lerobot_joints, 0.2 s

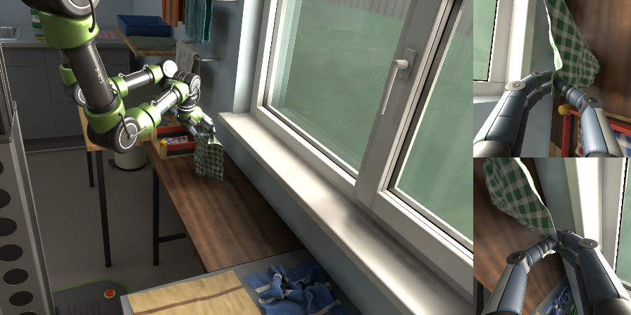R joints -39 13 91 3 -96 47, 545 91 224, 69 2 -72, 71 -18 68, 0, tips 0 -1 144, 12 3 146, -12 3 148. L joints 21 2 99 23 -104 -37, 545 250 208, 64 -50 -58, -67 0 -74, 0, tips 0 10 146, 12 -6 147, -12 -5 148. Torso joints 779. Base. Camera 63 -1060 822, 41 78 -48, 91 -41 10
{"right_j1.pos": -39.3, "right_j2.pos": 13.2, "right_j3.pos": 91.4, "right_j4.pos": 3.3, "right_j5.pos": -96.4, "right_j6.pos": 46.7, "right_grip.pos": 0, "right_thumb_x.pos": 0.0, "right_thumb_y.pos": -1.1, "right_thumb_z.pos": 143.8, "right_index_x.pos": 11.5, "right_index_y.pos": 3.3, "right_index_z.pos": 145.9, "right_middle_x.pos": -11.5, "right_middle_y.pos": 3.1, "right_middle_z.pos": 147.6, "left_j1.pos": 20.9, "left_j2.pos": 1.8, "left_j3.pos": 98.5, "left_j4.pos": 23.0, "left_j5.pos": -104.2, "left_j6.pos": -37.1, "left_grip.pos": 0, "left_thumb_x.pos": 0.0, "left_thumb_y.pos": 10.3, "left_thumb_z.pos": 145.9, "left_index_x.pos": 11.5, "left_index_y.pos": -5.8, "left_index_z.pos": 147.5, "left_middle_x.pos": -11.5, "left_middle_y.pos": -4.5, "left_middle_z.pos": 147.6, "t1.pos": 778.9, "forward.pos": 0.0, "left.pos": 0.0, "turn_left.pos": 0.0}

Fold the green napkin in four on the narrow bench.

{"right_j1.pos": -40.8, "right_j2.pos": 10.9, "right_j3.pos": 92.5, "right_j4.pos": 3.7, "right_j5.pos": -95.6, "right_j6.pos": 48.2, "right_grip.pos": 0, "right_thumb_x.pos": 0.0, "right_thumb_y.pos": 26.6, "right_thumb_z.pos": 124.8, "right_index_x.pos": 11.5, "right_index_y.pos": -20.0, "right_index_z.pos": 131.8, "right_middle_x.pos": -11.5, "right_middle_y.pos": -24.1, "right_middle_z.pos": 130.7, "left_j1.pos": 21.9, "left_j2.pos": -0.8, "left_j3.pos": 99.5, "left_j4.pos": 22.6, "left_j5.pos": -104.2, "left_j6.pos": -38.3, "left_grip.pos": 0, "left_thumb_x.pos": 0.0, "left_thumb_y.pos": -22.3, "left_thumb_z.pos": 125.2, "left_index_x.pos": 11.5, "left_index_y.pos": 22.1, "left_index_z.pos": 131.7, "left_middle_x.pos": -11.5, "left_middle_y.pos": 23.6, "left_middle_z.pos": 131.0, "t1.pos": 778.9, "forward.pos": -0.2, "left.pos": 0.0, "turn_left.pos": 0.0}
